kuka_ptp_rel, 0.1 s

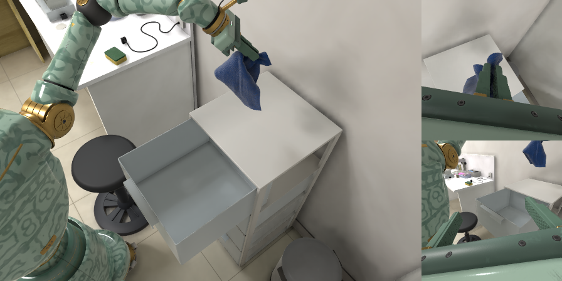R joints 60 34 -35 102 -74 87 -95, 449 -51 1057, -34 94 -8, 91 35 22, 110. L joints 17 122 5 87 -95 65 7, 541 588 1206, 69 28 -67, 36 -93 -1, 7. Torso joints 234. Camera 716 -85 1738, -24 55 -80, 91 41 0

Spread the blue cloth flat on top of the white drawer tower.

R: PTP_REL {A1 0.01, A2 -0.01, A3 -0.01, A4 0.05, A5 -0.02, A6 -0.04, A7 0.06}
L: PTP_REL {A1 -1.25, A2 0.84, A3 1.19, A4 -1.84, A5 1.31, A6 0.71, A7 -1.61}
L: GRIP(8.1)
